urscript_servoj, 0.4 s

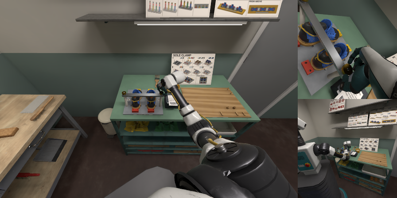R joints 25 33 88 33 -76 -1, 545 -434 153, 0 1 -100, 100 -1 0, 19, tips 17 23 107, 19 71 108, 7 44 70, -10 42 62, -21 41 55. Torso joints 455. Base. Head -30 45. Camera 62 -46 710, 61 -35 -71, -50 -87 0
servoj([0.4280, 0.5783, 1.5347, 0.5829, -1.3244, -0.0135])
rq_move(204)
set_thumb([0.017, 0.023, 0.107])
set_index([0.019, 0.071, 0.108])
set_middle([0.007, 0.044, 0.070])
set_ring([-0.010, 0.042, 0.062])
set_little([-0.021, 0.041, 0.055])
set_torso([0.455])
set_base([0.000, 0.000, 0.0000])
set_head([-0.5242, 0.7845])

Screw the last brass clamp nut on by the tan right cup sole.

servoj([0.4289, 0.5781, 1.5334, 0.5819, -1.3253, -0.0138])
rq_move(223)
set_thumb([0.004, 0.029, 0.106])
set_index([0.031, 0.064, 0.107])
set_middle([0.007, 0.044, 0.069])
set_base([0.000, 0.000, -0.0003])
set_head([-0.5223, 0.7844])
